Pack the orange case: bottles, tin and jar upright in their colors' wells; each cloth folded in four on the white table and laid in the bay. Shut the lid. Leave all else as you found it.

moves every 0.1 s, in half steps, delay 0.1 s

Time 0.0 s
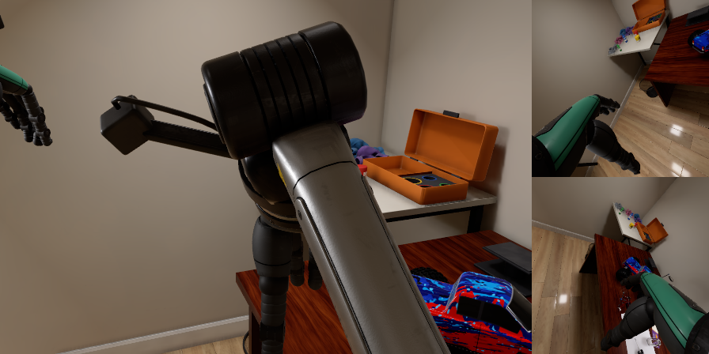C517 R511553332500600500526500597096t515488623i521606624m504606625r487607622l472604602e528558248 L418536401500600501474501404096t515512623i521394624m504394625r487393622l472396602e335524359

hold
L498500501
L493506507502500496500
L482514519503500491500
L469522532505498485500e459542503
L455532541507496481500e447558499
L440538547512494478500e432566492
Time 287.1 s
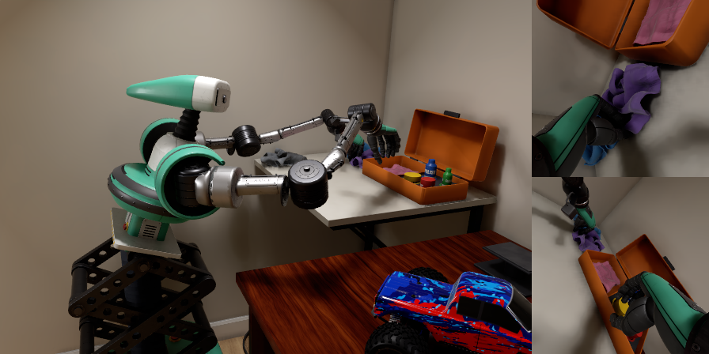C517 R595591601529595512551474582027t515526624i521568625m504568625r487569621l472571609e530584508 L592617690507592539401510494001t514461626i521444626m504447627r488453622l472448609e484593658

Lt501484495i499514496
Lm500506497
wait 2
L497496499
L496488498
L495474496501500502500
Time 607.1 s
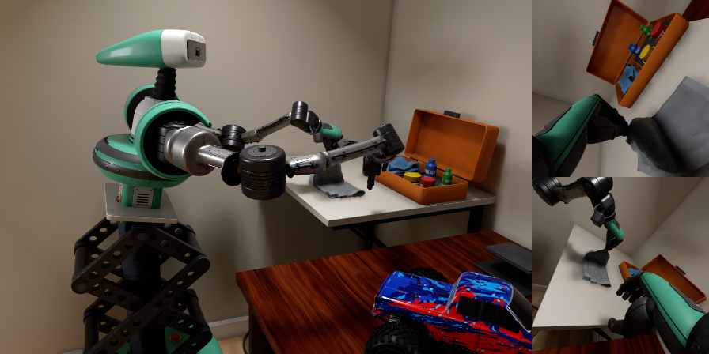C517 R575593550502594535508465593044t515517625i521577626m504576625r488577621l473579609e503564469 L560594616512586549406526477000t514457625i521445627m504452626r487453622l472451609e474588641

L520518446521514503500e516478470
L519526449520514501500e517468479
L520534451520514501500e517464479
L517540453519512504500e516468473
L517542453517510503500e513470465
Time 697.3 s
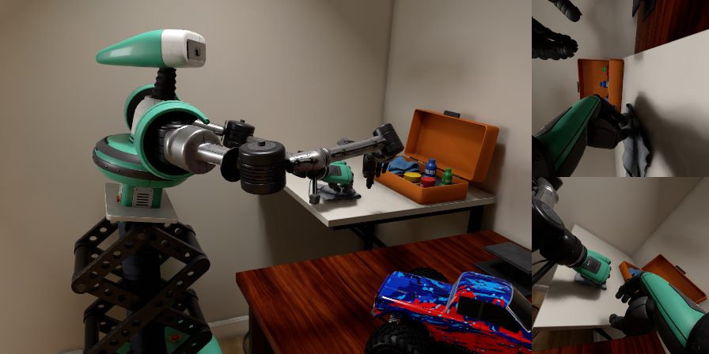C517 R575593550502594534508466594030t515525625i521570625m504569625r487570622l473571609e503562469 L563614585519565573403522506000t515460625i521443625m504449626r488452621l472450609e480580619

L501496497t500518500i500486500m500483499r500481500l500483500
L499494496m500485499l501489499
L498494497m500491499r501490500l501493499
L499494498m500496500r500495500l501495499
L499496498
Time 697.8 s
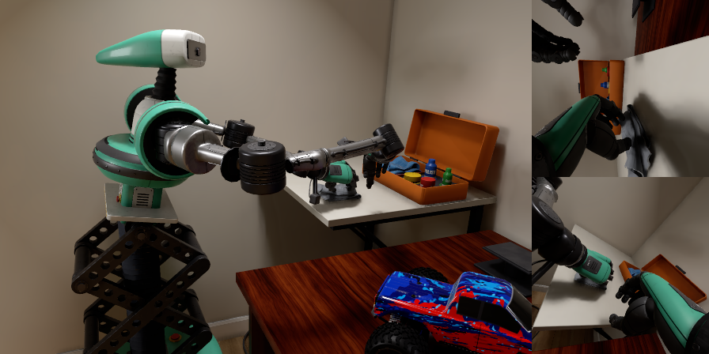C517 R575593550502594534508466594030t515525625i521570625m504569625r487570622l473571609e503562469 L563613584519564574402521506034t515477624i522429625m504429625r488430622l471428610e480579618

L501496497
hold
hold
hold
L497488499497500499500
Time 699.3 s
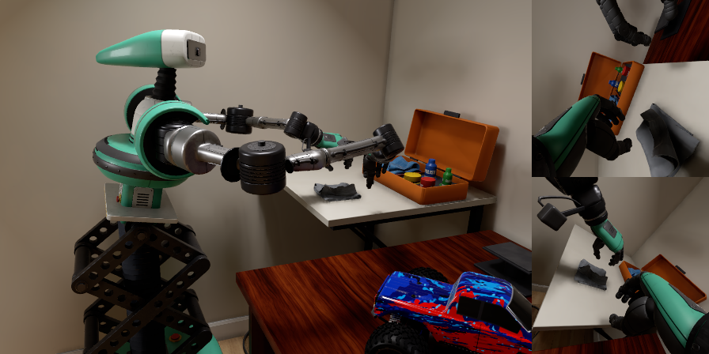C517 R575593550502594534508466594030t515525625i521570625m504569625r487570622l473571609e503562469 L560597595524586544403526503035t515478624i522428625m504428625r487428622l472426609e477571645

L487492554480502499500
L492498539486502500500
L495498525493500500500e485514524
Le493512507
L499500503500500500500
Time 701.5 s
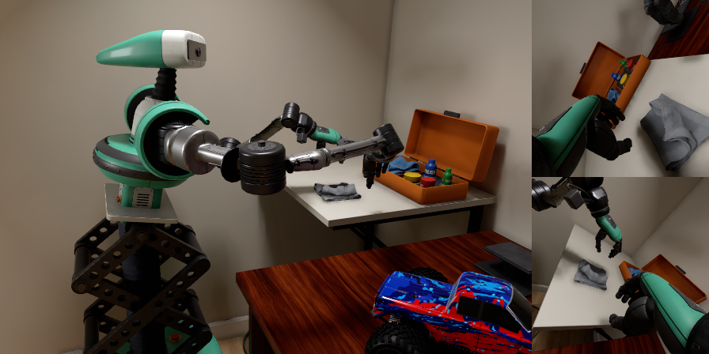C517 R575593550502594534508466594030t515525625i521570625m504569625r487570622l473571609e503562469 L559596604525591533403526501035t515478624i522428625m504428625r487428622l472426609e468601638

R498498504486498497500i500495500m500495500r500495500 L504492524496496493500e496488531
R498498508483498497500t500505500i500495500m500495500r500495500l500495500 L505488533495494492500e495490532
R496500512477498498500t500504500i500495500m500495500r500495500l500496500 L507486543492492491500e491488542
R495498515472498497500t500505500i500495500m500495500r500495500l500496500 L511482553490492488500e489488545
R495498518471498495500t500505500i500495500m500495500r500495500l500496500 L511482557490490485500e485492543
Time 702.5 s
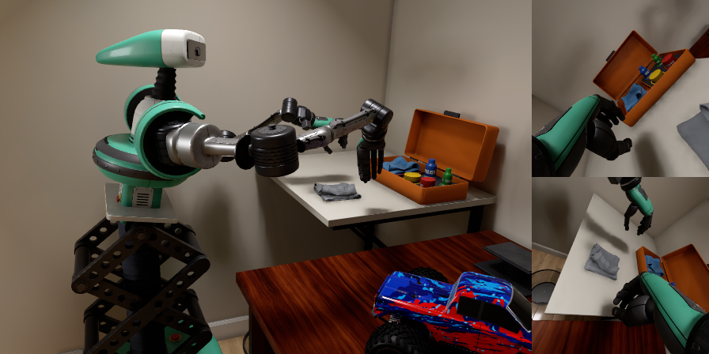C517 R572593557509599491504508600000t515540625i521554626m504553626r487554622l472558609e511554480 L565589627539589524411543484035t515478624i522428625m504428625r487428622l472426609e462598656

R487500535472496497500t500508497i500495498m500497499 L516488557491494489500
R486502538476496496500t501511497i500494498m501497499 L516490557492494491500
R481502548486492497500t500507498i500496499m500498500 L517490556493494490500
R476504561496490501500t500504499m500499500e516492540 L519490555493494490500
R472508571501490502500t500503499i499496499e515490541 L520492556493494490500
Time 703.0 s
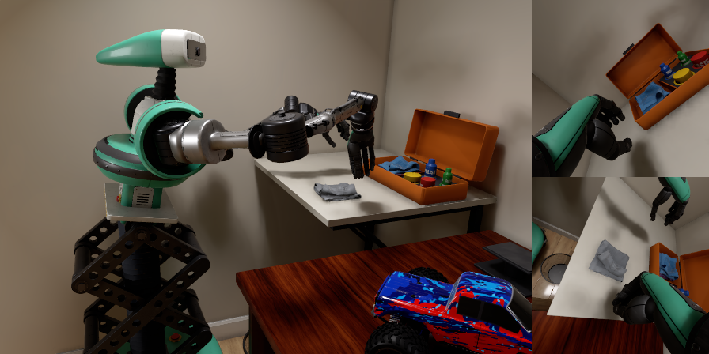C517 R568594567513595472499528596000t515543624i521553626m504550625r487551622l472553609e516550491 L570586642546587520417550475035t515478624i522428625m504428625r487428622l472426609e459598660

R471510576504490502500 L521496553493494490500
R472508578504488502500 L524496551
R470514575502488503500 L526500550499498496500
R472514574502490503500 L530498550
R475518571502490503500 L532500549501500497500
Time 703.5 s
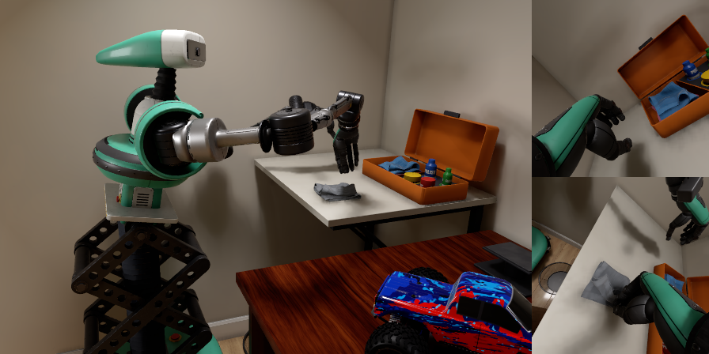C517 R560597587513596475489526596000t515542624i521552626m504550625r487551622l472553609e520550504 L576585657550584518421554470035t515478624i522428625m504428625r487428622l472426609e460596661

R475522564502490503500e508504549 L532498546
R478528555502490503500e506504542 L531498544501500497500
R485534539501492502500 L527498537502500496500
R490538525500494500500 L524500530
R495528515 L518496520
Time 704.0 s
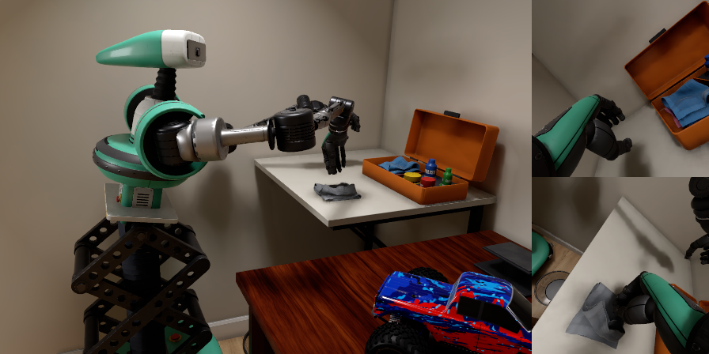C517 R555604601512597477481525595000t515542624i521552626m504550625r487551622l472553609e521552513 L584585668551584519422555471035t515478624i522428625m504428625r487428622l472426609e462592661

R497520507500498500500 L509498511
R497510502 L503500505
Rt500503499i500497499
R500500500
hold
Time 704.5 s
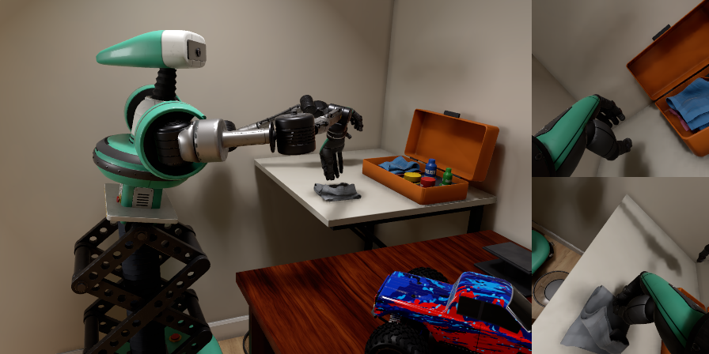C517 R554609603512597477479525594000t515542625i521552626m504550625r487551622l472553609e522554515 L587585671552583519422555471035t515478624i522428625m504428625r487428622l472426609e464590661

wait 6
Rt501504499
hold
hold
hold
hold
hold
Rt500503499
hold
hold
Rt501504499
hold
hold
hold
hold
Rt500503499
hold
R500502500
R500508500
R500516500
R500520500t501504499
R500522500
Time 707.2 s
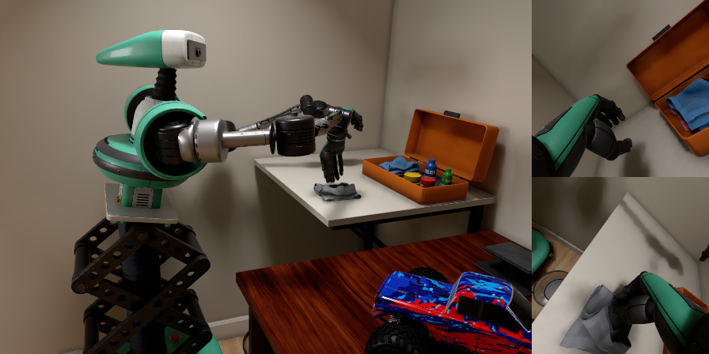C517 R554612603512597477479525594000t515542625i521552626m504550625r487551622l472553609e522556515 L587585671552583519422555471035t515478624i522428625m504428625r487428622l472426609e464590661

R499522498
R499516498
R500508500t501506498i500496498r500495500l500496500
R500502500t501510497i499493498m500498499
hold
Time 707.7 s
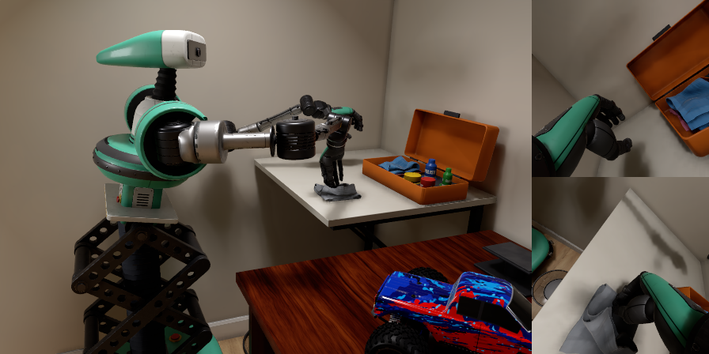C517 R554615603512597477479525594000t515543624i521552626m504550625r487549622l472551609e522558515 L587585671552583519422555471035t515478624i522428625m504428625r487428622l472426609e464590661

Rt501510497
Rm501497499
hold
Rt502509497
Rt502510497
Ri500493497
hold
Rt501511496
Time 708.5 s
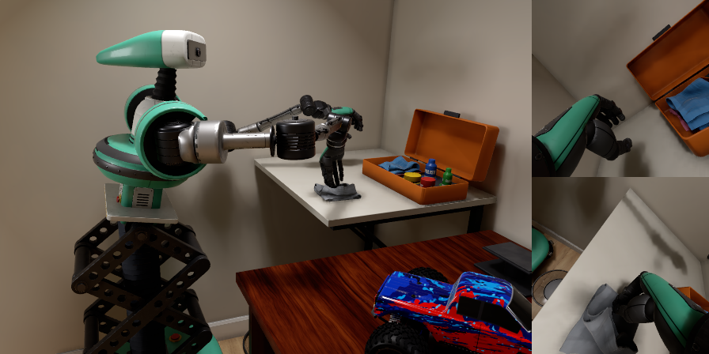C517 R554615603512597477479525594000t514543625i521551626m504549625r487546622l472549609e522558515 L587585671552583519422555471035t515478624i522428625m504428625r487428622l472426609e464590661

Ri499494498m500497499
hold
hold
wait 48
R499500498503498501500t501502499i500502500m500505501r499509502l497507502
R501502494506498501500t500475503i502527503m499529504r498527505l494527503
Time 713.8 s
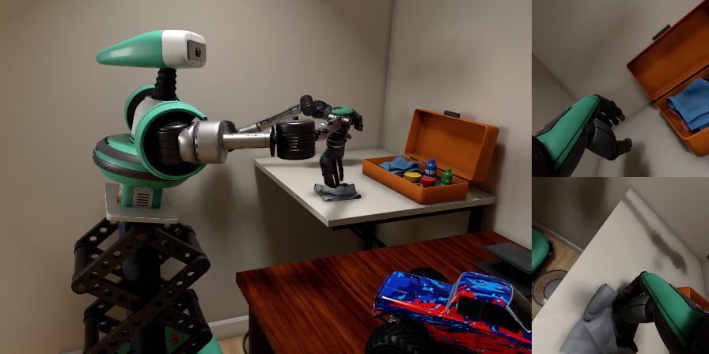C517 R554615603512597478478524595000t514543625i521551626m504550626r487548622l472550609e522558515 L587585671552583519422555471035t515478624i522428625m504428625r487428622l472426609e464590661

R502502492506500501500t499451500i501545501m499547502r496552502l498548496
R501502490506500501500t501449498i500547499m500546499r500548498l502544492
R499506491t501466495i498540494m501537495r502532495
R500510493504500502500i498534490m501529493r504516495l503510495
R501508494i499526489m502522493r502506498l502503498
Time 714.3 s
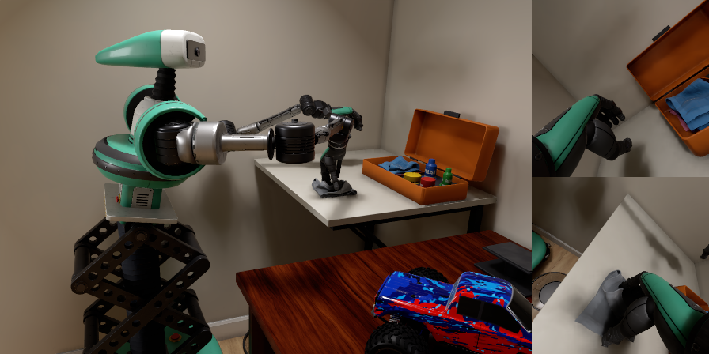C517 R555615601512598484478519596096t515490623i520603625m504605625r487605622l471601604e522559511 L587585670552583519422556471035t515478624i522428625m504428625r487428622l472426609e464590661

R501504494501500502500i500519491m501515495r501502499 L501500502
R500502493501498502500i500510495m501507498l501501500
R500500493503498501500i500504498m501501500
R500500493503500501500i501499501m501497502
R500502493503500501500i501489505m500494503l500501499
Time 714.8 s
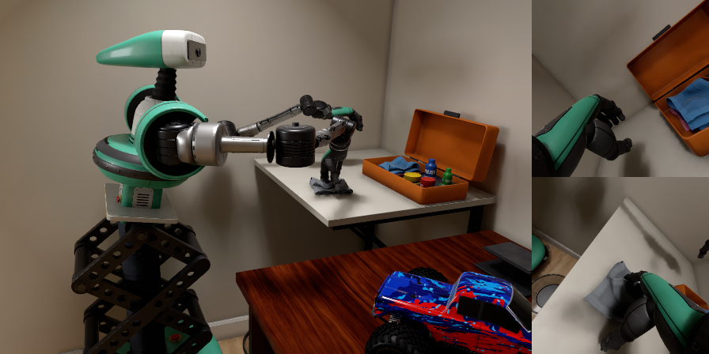C517 R555615599511599487478516596096t515488623i520620618m505619621r488607621l472603603e521560508 L587585671552583519422555471035t515478624i522428625m504428625r487428622l472426609e464590661

R502502492503500501500i501487506m500492503
R502502492503500501500i500489505m499491504
R502502492503500501500i500492503m499491503
R502504492503500501500i500494502m499492502l500501500
R502504492501500502500m500494502
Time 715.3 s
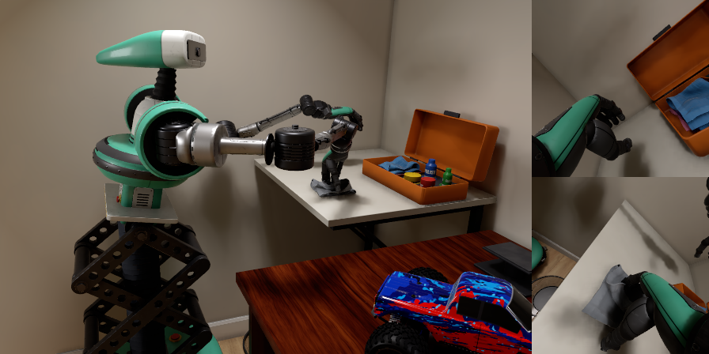C517 R555615598510599490477512597096t515488623i521605624m504608625r488607621l472605602e521561505 L587585671552583519422556471035t515478624i522428625m504428625r487428622l472426609e464590661

R502502492501500502500m500495501
R502502492i501498501
R502502492500500500500
R502502492i501499500
R502502492500500500500m500499501
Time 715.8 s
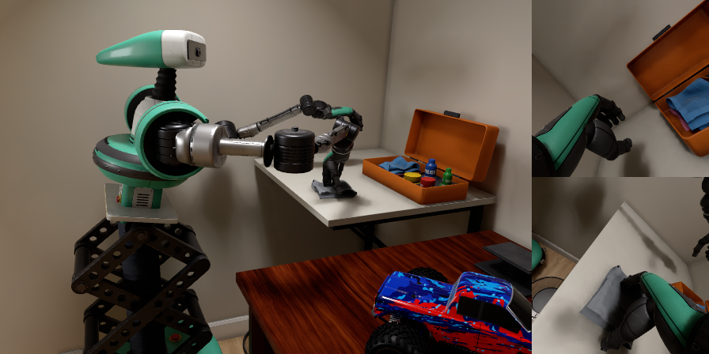C517 R556615596510599492477510597096t515488623i521604625m504605626r488607621l472605602e521562503 L587585671552583519422555471035t515478624i522428625m504428625r487428622l472426609e464590661

R502502492501500502500
R502502492i500499500
R502502492500500500500i500498501m500499500
R502502492i500496501
R502502492500500500500i500495501
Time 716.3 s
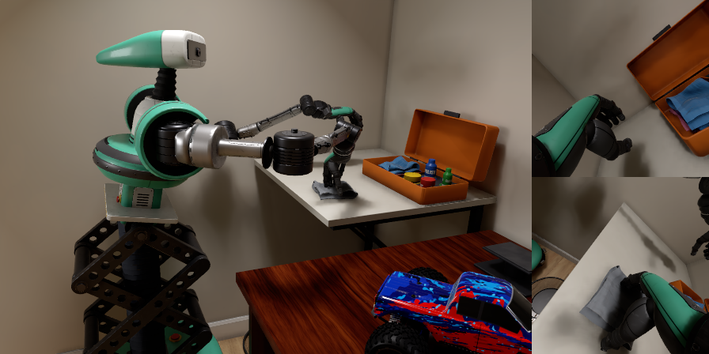C517 R556615594509599493477509597096t515488623i521603625m504605626r488607621l472605602e520563501 L587585671552583519422556471035t515478624i522428625m504428625r487428622l472426609e464590661

R502502492501500502500i499495501
R502502492i499495501m500500499
R502502492500500500500i499495501
R500502493i500495502
R501502494500498500500i500494502m500501500
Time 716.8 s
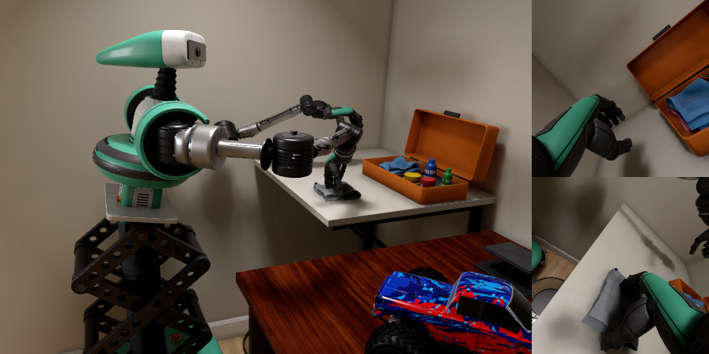C517 R557616592509599495477507597096t515488623i520598626m504605625r488607621l472605602e520563499 L587585671552583519422555471035t515478624i522428625m504428625r487428622l472426609e464590661

R503502493i501495501
R502502492500500500500
R502504492i501498500
R502504492500500500500
R502502492
